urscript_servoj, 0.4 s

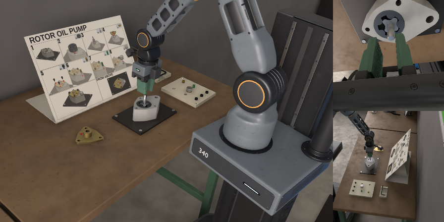R joints 81 27 118 0 34 -1, 120 -393 125, 0 -1 -100, -98 -17 0, 22. Torso joints 591. Base. Camera 832 405 737, -61 -58 -55, -74 66 11
servoj([1.4185, 0.4687, 2.0627, -0.0037, 0.6000, -0.0194])
rq_move(194)
set_torso([0.591])
set_base([0.000, 0.000, 0.0000])

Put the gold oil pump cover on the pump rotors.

servoj([1.2400, 0.4895, 1.9820, -0.0028, 0.6681, -0.0810])
rq_move(129)
set_base([0.000, 0.000, 0.0003])
